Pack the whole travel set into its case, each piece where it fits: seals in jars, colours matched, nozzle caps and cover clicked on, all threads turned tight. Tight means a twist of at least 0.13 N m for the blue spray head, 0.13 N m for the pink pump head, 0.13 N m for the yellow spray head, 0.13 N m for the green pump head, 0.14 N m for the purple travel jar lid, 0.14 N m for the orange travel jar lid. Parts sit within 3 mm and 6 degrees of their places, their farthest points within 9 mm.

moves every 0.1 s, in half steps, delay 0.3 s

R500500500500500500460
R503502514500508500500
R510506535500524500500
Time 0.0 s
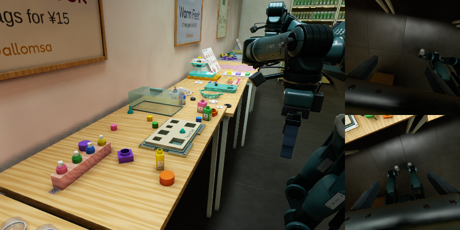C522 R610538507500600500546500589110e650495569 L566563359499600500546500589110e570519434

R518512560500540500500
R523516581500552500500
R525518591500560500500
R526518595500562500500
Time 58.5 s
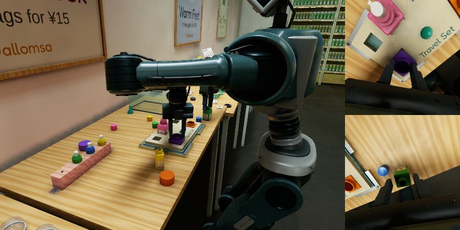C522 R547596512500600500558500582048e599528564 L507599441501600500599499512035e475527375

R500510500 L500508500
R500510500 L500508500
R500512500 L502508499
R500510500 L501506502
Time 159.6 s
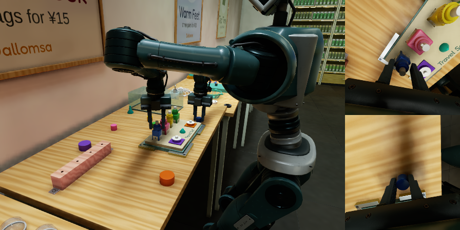C522 R537609505500600499592500462027e583534560 L488592447503600500600497510037e476514377

L500500500498394501500
L501500502498392501500
L500500500498394501500e501494502
L500500500498392501500
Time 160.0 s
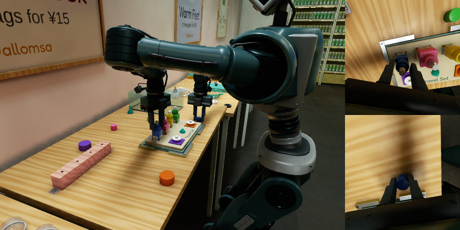C522 R537609505500600499592500462027e583534560 L488592447503600500565498576035e476513377

L500500500498394501500
L500500500498394501500e501492502
L500500500498394501500
L500500500498394501500
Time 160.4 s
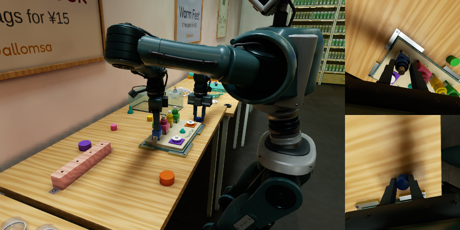C522 R537609505500600499592500462027e583534560 L488592447503600500489500599035e476512377

L500500500498394501500
L500500500498392501500e501492502
L500500500498392501500
L500500500498392501500
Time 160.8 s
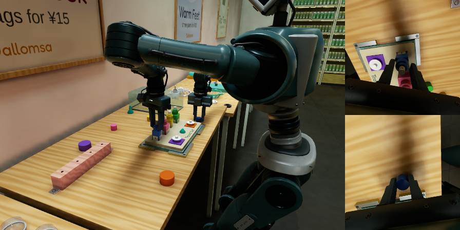C522 R537609505500600499592500462027e583534560 L488592447503600500421502561035e476511377

L500500500498394501500e501492502
L500500500498402501500
L500500500498438501500
hold
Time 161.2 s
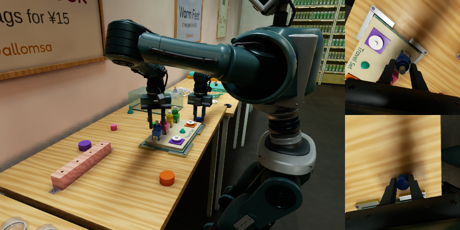C522 R537609505500600499592500462027e583534560 L488592447503600500401503484035e476510378

L498500501500496500500
L498500501500500500488
hold
hold
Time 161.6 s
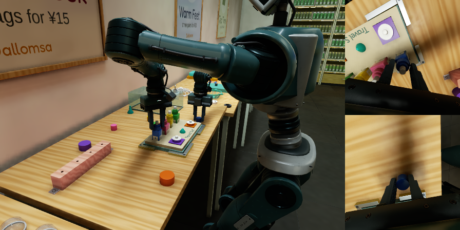C522 R537609505500600499592500462027e583534560 L488592447503600500414502449035e476509378

hold
L500502500500508500500
L500502500502544499495
L500504500502584499500
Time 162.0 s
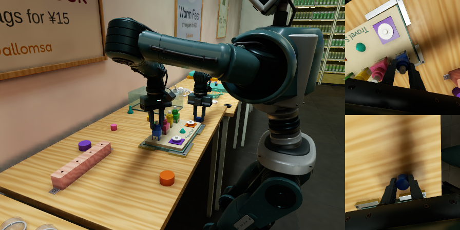C522 R537609505500600499592500462027e583534560 L488592447503600500414502449027e476509378

L500504500502604499500e500502500
L500504500502606499500
L500504500502608499500
L500504500504608498500
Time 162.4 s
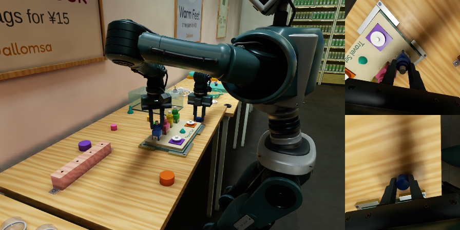C522 R537609505500600500592500462027e583534560 L488592447503600500401503489027e476510378

L501504502503608496500e498508496
L501504502502608499500
L501504502502608499500
L500504500504608498500e500506500
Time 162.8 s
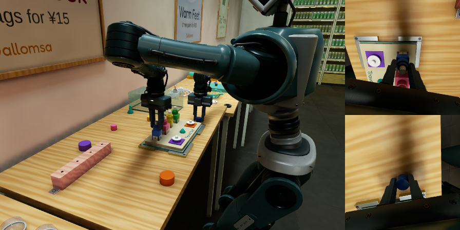C522 R537609505500600500592500462027e583534560 L488592447503600500424502565027e476511377

L499504503504608498500
L499504503502608499500
L499504503502610499500
L499504503504608498500e500502500
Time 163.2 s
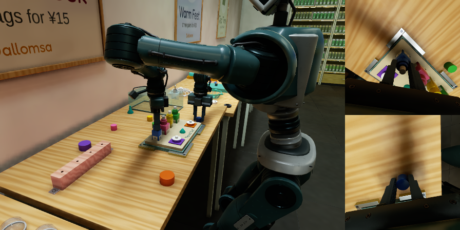C522 R537609505500600500592500462027e583534560 L488592447503600500493500600028e476512377

L499504503504598498500
L500502504502582499500
L502502504502574499500
L502502504504574498500
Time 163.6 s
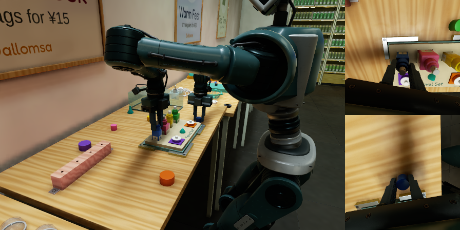C522 R537609505500600500592500462027e583534560 L488592447503600500566498575028e476513377

L501502502504574498500
L501502502504568498500e501498502
L501502502502544499500
hold
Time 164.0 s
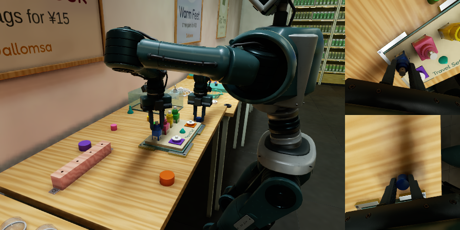C522 R537609505500600500592500462027e583534560 L488593447503600500596498529028e476514377

hold
R500478500 L500502500500502500510
R498450496 L500498500500500500500
R489428488 L500476500500486500500
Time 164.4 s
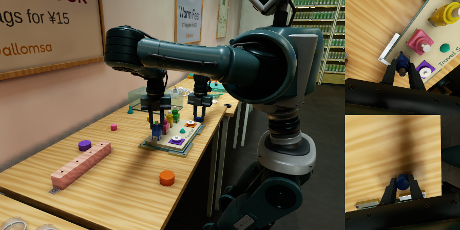C522 R537609505500600499592500462027e583534560 L488593447503600500600497505027e476513377

R479418475 L496452500500466500529
R464424456e440458478 L477438496501448502500
R449440439501500497500 L455442493501434502500
R439456431 L427472487500428500500
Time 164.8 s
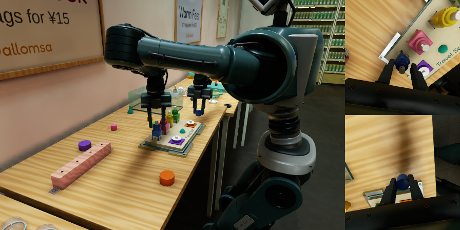C522 R535597503500600499592500462027e582530560 L488589447503600500599497513042e476512377

R435468424 L405502484500426500500
R435474422 L396518481499426503500e500508491
R435476422 L396520481499426503500e498506501
R433476423 L395518482499426503500e496512509
